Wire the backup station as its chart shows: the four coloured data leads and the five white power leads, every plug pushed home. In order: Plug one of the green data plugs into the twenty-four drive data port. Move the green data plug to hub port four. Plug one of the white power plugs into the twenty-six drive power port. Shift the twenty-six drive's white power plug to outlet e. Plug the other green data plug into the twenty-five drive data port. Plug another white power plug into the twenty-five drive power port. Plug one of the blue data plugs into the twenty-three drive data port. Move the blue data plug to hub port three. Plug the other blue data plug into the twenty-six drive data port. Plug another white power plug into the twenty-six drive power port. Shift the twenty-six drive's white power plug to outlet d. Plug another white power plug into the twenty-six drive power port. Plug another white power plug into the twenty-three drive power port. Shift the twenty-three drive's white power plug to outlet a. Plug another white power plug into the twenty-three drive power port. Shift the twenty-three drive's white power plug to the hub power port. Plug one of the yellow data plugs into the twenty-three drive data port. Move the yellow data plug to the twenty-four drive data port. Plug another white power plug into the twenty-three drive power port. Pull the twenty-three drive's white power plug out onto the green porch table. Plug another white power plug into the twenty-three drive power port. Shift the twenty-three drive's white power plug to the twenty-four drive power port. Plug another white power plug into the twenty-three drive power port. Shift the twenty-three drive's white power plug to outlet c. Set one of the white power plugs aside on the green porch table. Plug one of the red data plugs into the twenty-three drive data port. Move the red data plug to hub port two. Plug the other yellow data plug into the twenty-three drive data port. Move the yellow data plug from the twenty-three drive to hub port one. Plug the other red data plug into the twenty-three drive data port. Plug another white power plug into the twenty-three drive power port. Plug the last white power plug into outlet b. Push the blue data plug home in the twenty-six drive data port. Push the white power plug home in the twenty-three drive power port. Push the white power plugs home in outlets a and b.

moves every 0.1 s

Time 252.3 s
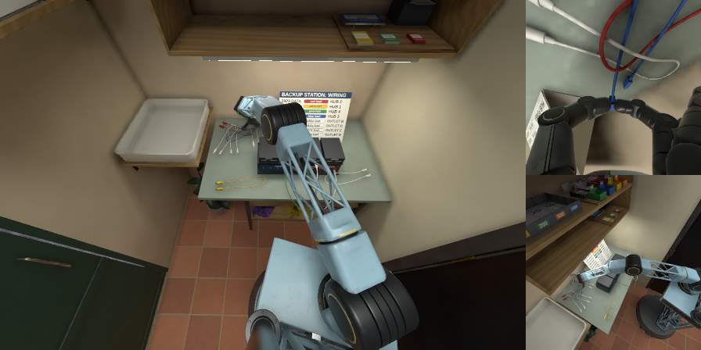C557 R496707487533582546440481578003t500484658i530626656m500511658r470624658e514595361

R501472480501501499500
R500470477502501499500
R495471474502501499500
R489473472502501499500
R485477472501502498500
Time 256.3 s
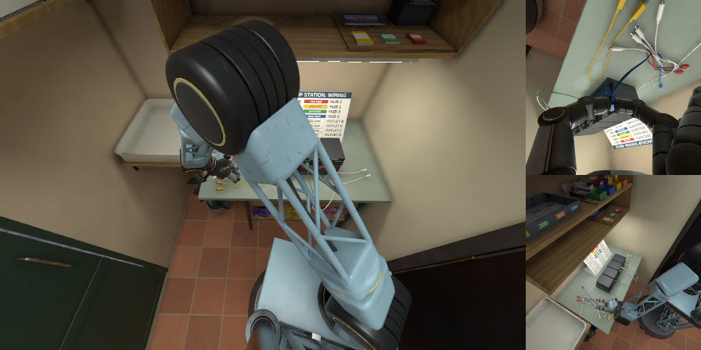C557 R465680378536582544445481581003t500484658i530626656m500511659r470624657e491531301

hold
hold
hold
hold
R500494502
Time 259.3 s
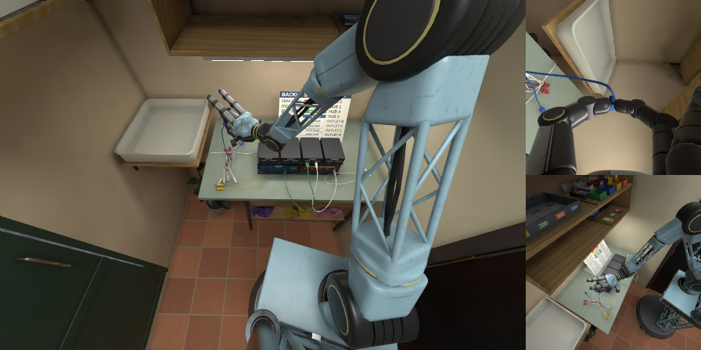C557 R458633408422524558481403515003t500484658i530626656m500511659r470625657e546520316

R495487514511497515500
R495489510509497512500
R497492508507497509500
R499496505505498506500
hold
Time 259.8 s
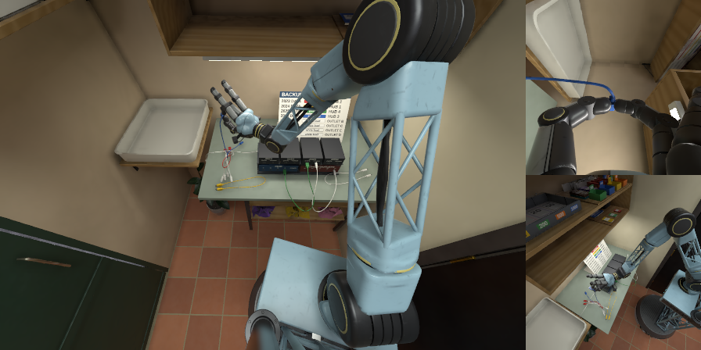C557 R456628413417501556499400500003t500484658i530626656m500511659r470625657e548528327

R500500499500500501500
hold
hold
hold
hold
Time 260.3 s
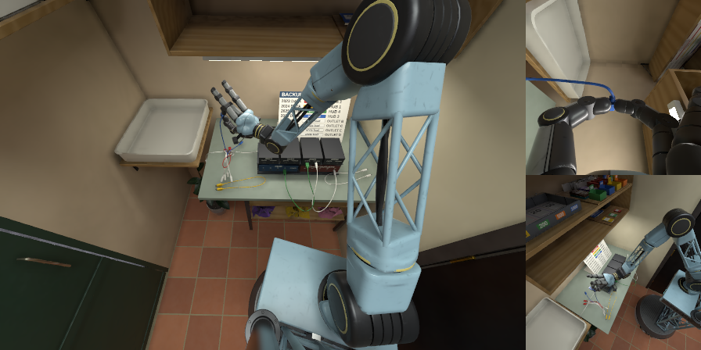C557 R456628413417500556500400500003t500484658i530626656m500511659r470625657e548528327

hold
hold
R500493500
R500486500
R500481500
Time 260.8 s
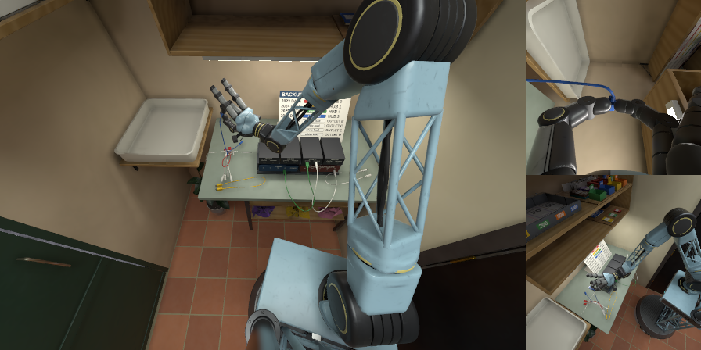C557 R456625413417500556500400500003t500484658i530626656m500511659r470625657e548527325

R500482500
R500482500
R500482500
R501481500
R501482500
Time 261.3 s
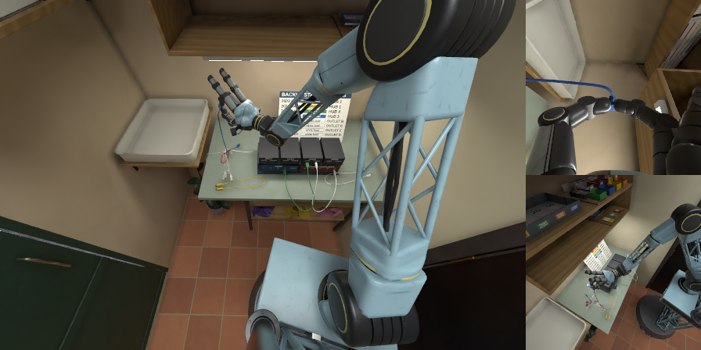C557 R456616413417500556500400500003t500484658i530626656m500511659r470624657e549522319

R500482500
R500482499
R500482499
R500482500
R500482500
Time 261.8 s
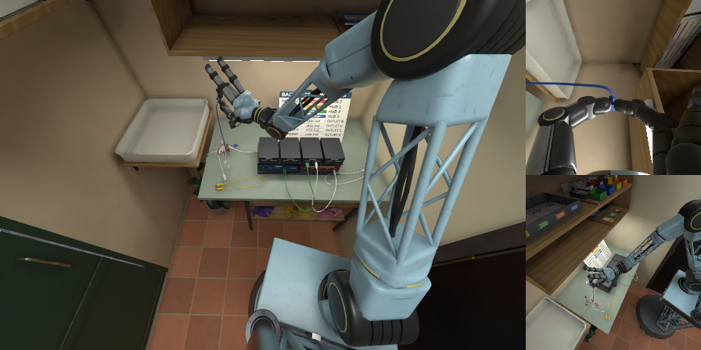C557 R456607413417500556500400500003t500484658i530626656m500511659r470624657e550517312

R501483500
R501488500
hold
R500500500
hold
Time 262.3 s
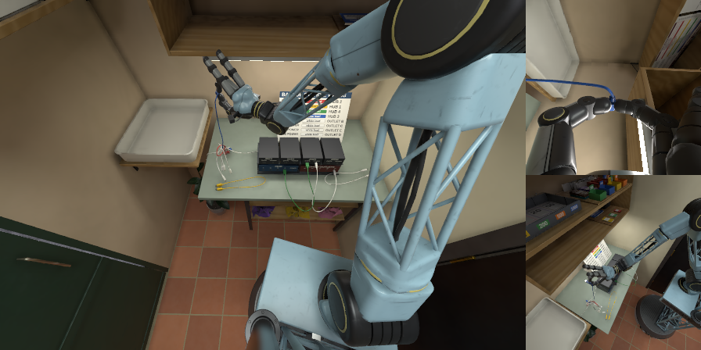C557 R456603413417500556500400500003t500484658i530626656m500511659r470624657e550515309

hold
hold
hold
hold
hold
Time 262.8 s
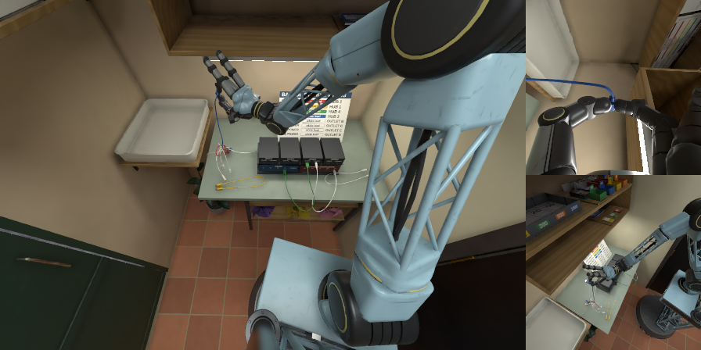C557 R456603413417500556500400500003t500484658i530626656m500511659r470624657e550515309

hold
hold
hold
hold
hold
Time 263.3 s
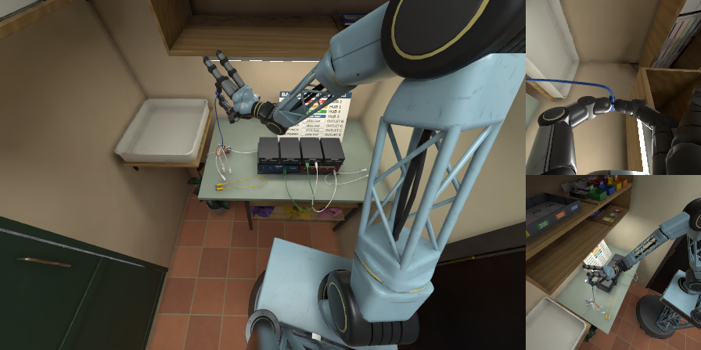C557 R456603413417500556500400500003t500484658i530626656m500511659r470624657e550515309

hold
hold
hold
hold
hold
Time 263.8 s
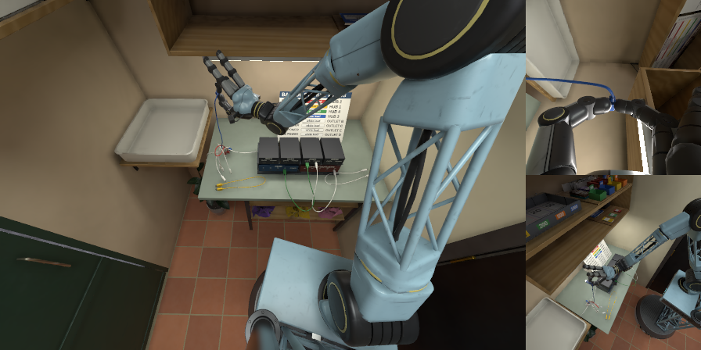C557 R456603413417500556500400500003t500484658i530626656m500511659r470624657e550515309

hold
hold
hold
R500491498
R500483497
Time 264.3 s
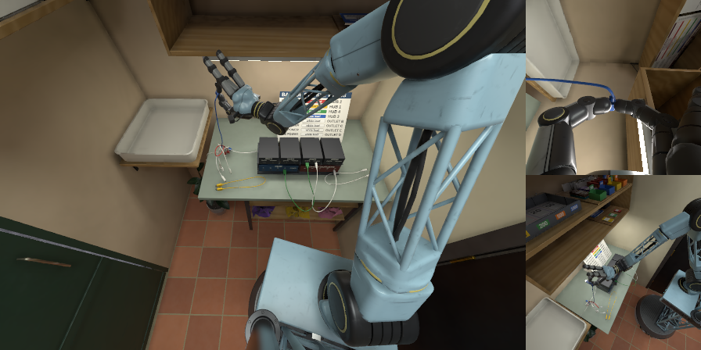C557 R456602413417500556500400500003t500484658i530626656m500511659r470624657e550515308

R500478495
R501479495
R501478496
R500478495
R500478495
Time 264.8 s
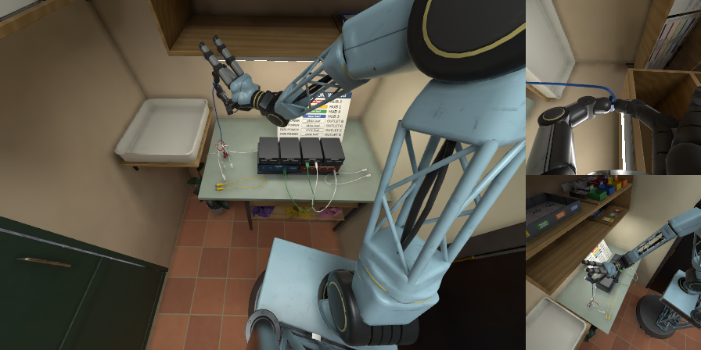C557 R456591411417500556500400500003t500484658i530626656m500511659r470624657e551510299

R500479495
R500479496
R500479495
R500478495
R501479495
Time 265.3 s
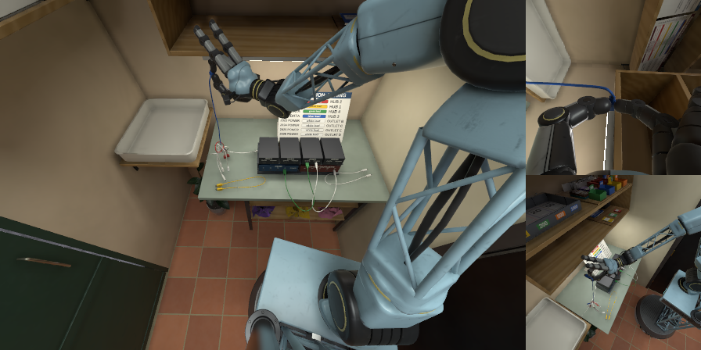C557 R456580408417500556500400500003t500484658i530626656m500511659r470624657e552506290

R501478496
R500480496
R500487497
hold
hold
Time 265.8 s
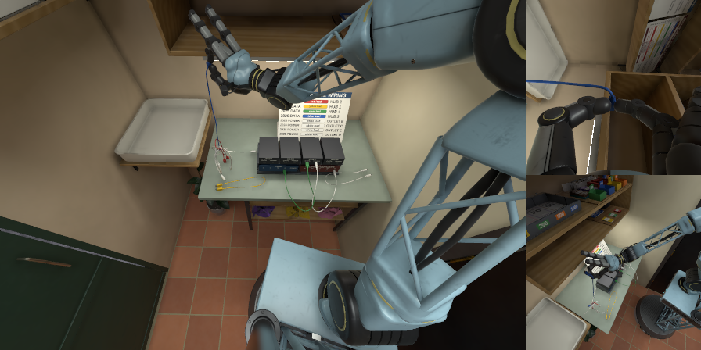C557 R456573407417500556500400501003t500484658i530626656m500511659r470625657e552504284

hold
hold
hold
hold
hold
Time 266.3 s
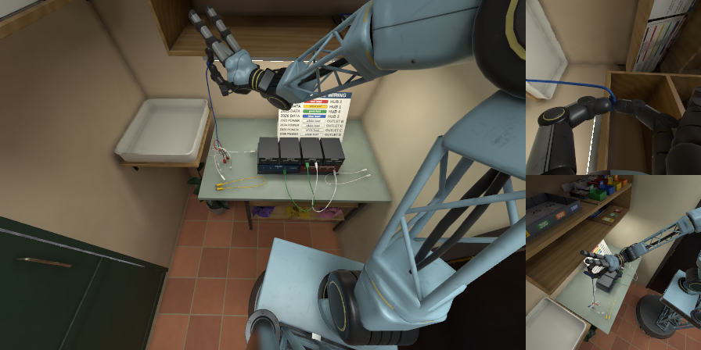C557 R456573407417500556500400500003t500484658i530626656m500511659r470625657e552504284

hold
hold
hold
hold
hold
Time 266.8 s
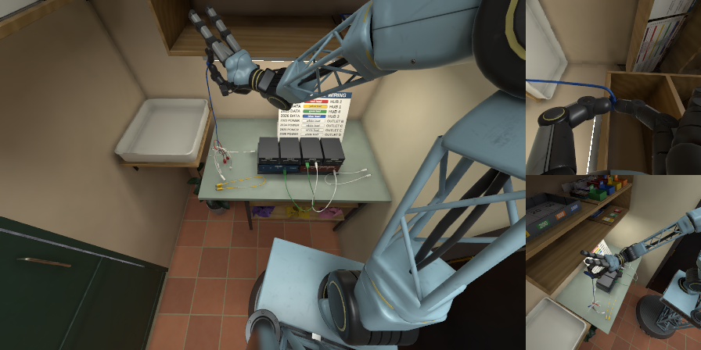C557 R456573407417500556500400500003t500484658i530626656m500511659r470625657e552504284

hold
hold
hold
hold
hold
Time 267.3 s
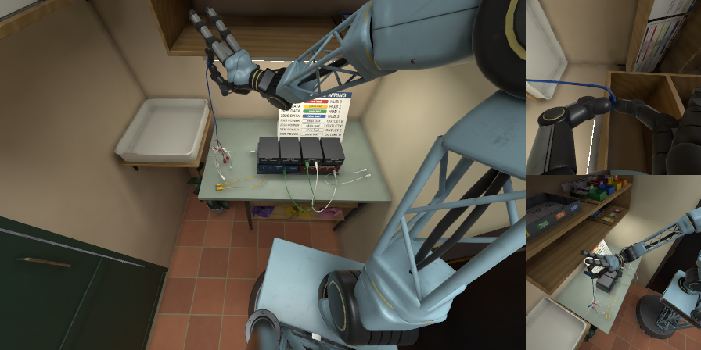C557 R456573407417500556500400500003t500484658i530626656m500511659r470625657e552504284

hold
hold
hold
hold
R510482501
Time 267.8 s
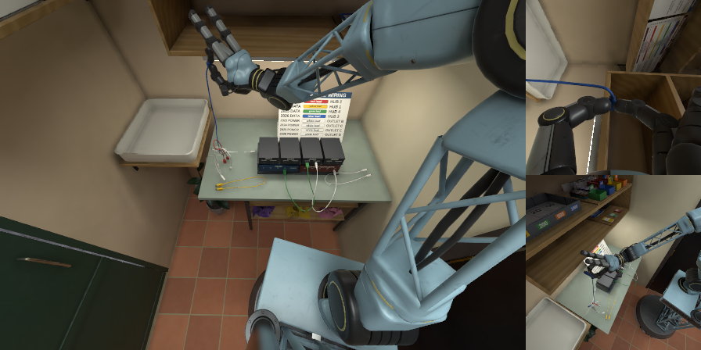C557 R456573407417500556500400500003t500484658i530626656m500511659r470625657e552504284

R520465502
R526454502
R524459501500500499500
R514474502
R506490501
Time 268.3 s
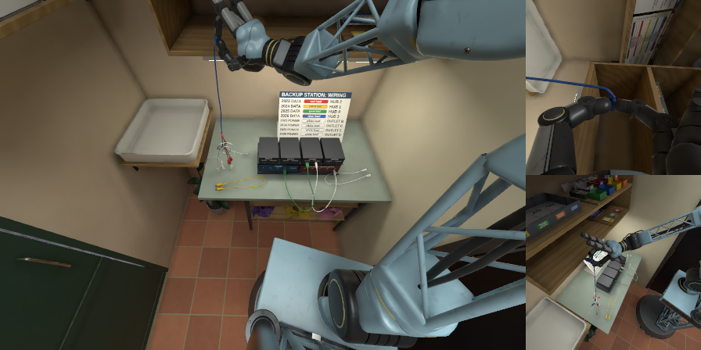C557 R466555408417501556499400500003t500484658i530626656m500511659r470625657e554501272

hold
hold
hold
hold
hold
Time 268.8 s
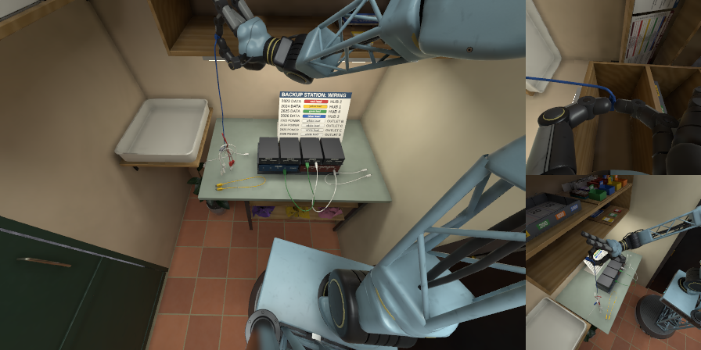C557 R466555408417501556499400500003t500484658i530626656m500511659r470625657e554501272

hold
hold
hold
hold
hold
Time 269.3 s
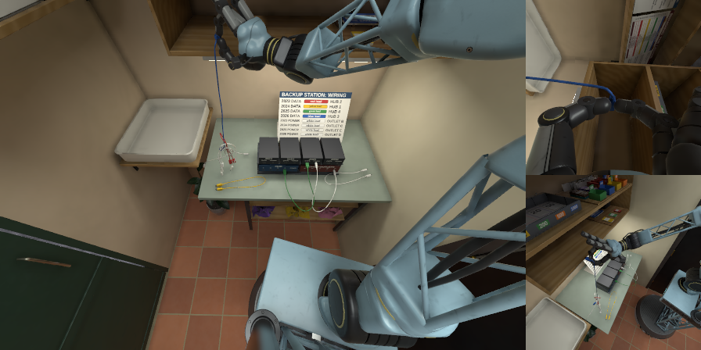C557 R466555408417501556499400500003t500484658i530626656m500511659r470625657e554501272

hold
hold
hold
hold
hold
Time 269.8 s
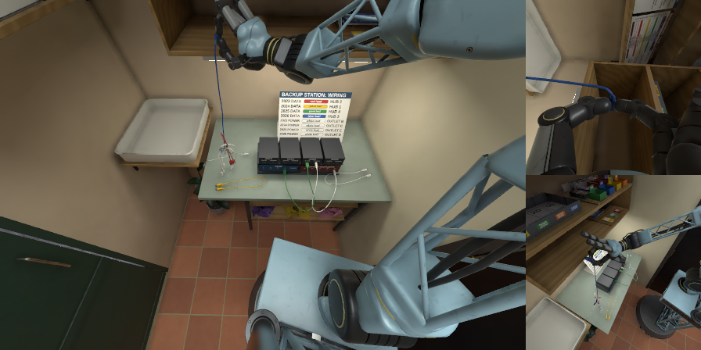C557 R466555408417501556499400500003t500484658i530626656m500511659r470625657e554501272

hold
hold
hold
hold
hold
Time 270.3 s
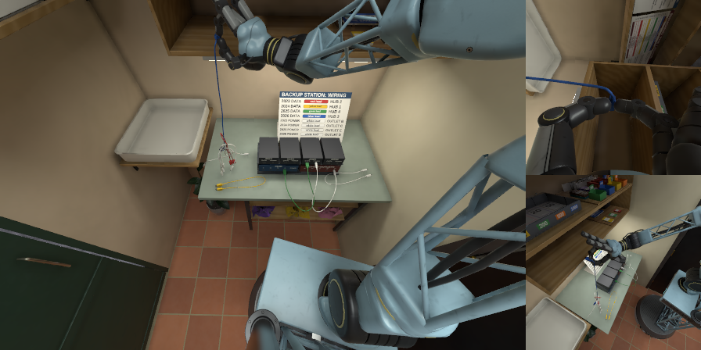C557 R466555408417501556499400500003t500484658i530626656m500511659r470625657e554501272

hold
hold
hold
hold
hold
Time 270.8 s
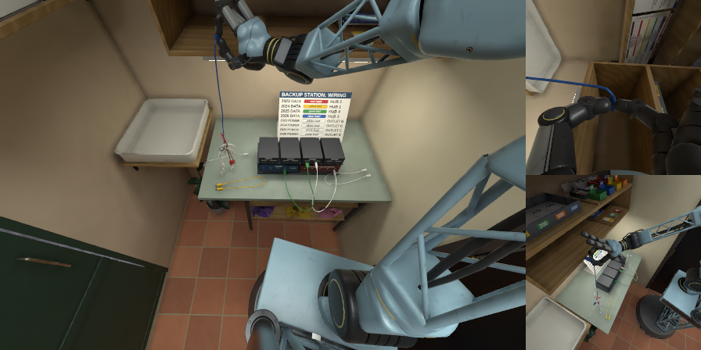C557 R466555408417501556499400500003t500484658i530626656m500511659r470625657e554501272

hold
R500519499
R500531499
R502508501
R505475501
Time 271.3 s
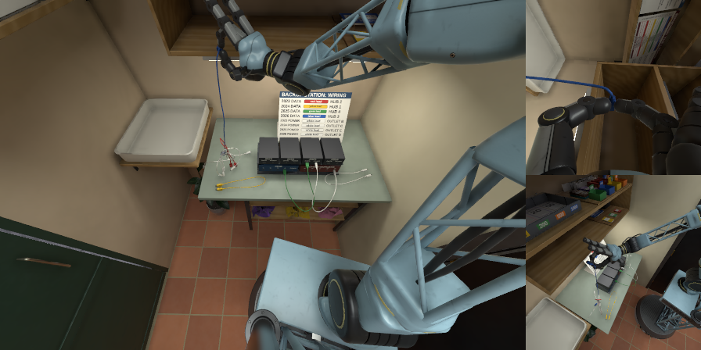C557 R466562408417501556500400501003t500484658i530626656m500511659r470625657e554502275

R507488497
R507522498
R506511503
R506478502
R507483495
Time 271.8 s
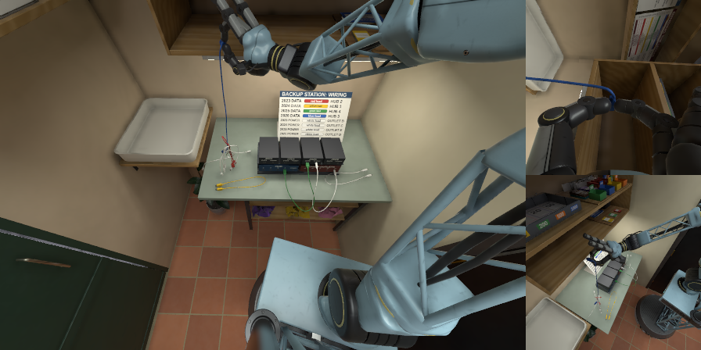C557 R469557408417500556500400500003t500484658i530626656m500511659r470625657e555501272

R507513497
R506505504
R506472503
R505464496
hold
